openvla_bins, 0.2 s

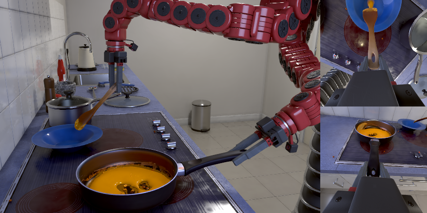R 196 135 787, -83 55 0, -18 -26 95, 33. L -164 -65 1094, -4 97 23, -74 -18 65, 29. Camera 1315, 0 -96 -26

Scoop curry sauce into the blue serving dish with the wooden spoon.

128 128 128 128 128 128 90 128 128 128 128 128 128 0
